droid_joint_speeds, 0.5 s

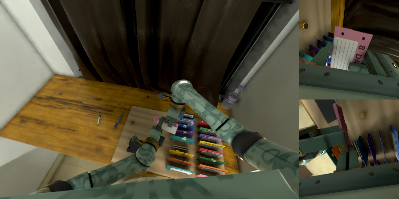R joints 30 17 -40 81 92 -127 20, 388 -137 932, -27 15 -95, 83 -47 -31, 4. L joints 15 6 -73 74 -57 -41 16, 395 -94 915, 82 -48 -31, 27 -15 95, 75. Torso joints 512. Base. Camera 96 -6 1541, 60 -5 -80, -9 -100 0

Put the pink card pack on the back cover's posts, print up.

[0.00, 0.00, 0.00, -0.01, 0.00, 0.00, -0.01, 0.82, 0.00, 0.00, 0.00, -0.01, 0.00, 0.00, 0.00, 0.35, 0.000, 0.000, 0.000, 0.000]
